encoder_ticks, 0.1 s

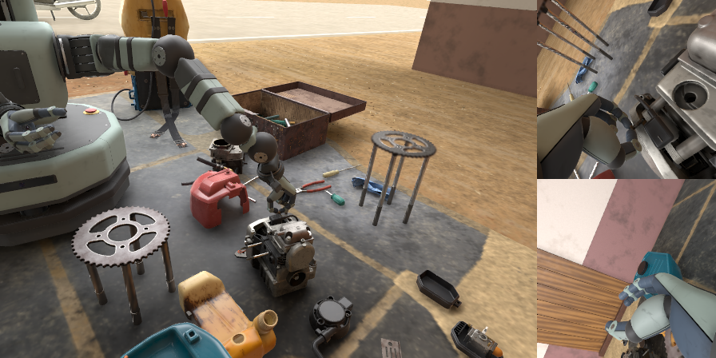R joints 60 7 90 121 -79 62 -64, 473 110 423, 48 83 29, 86 -37 -37, 34, tips 13 16 105, 19 63 105, 6 62 105, -9 34 55. L joints 106 30 0 54 36 -33 37, 529 543 135, -1 -23 -97, 4 -97 23, 0, tips 15 -30 90, 16 -46 92, 5 -37 53, -9 -36 48. Torso joints 17. Camera 1103 145 646, -73 46 -51, 50 86 6
2736,2133,3068,3430,1147,2755,1321,34,13,16,105,19,63,105,6,62,105,-9,34,55,3255,2385,2052,2658,2461,1669,2474,0,15,-30,90,16,-46,92,5,-37,53,-9,-36,48,17

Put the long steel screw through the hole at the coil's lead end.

2736,2133,3068,3430,1147,2756,1320,33,12,16,105,19,62,105,6,62,105,-9,34,55,3255,2384,2052,2655,2462,1665,2474,0,15,-35,88,17,-40,89,5,-38,54,-9,-36,48,17
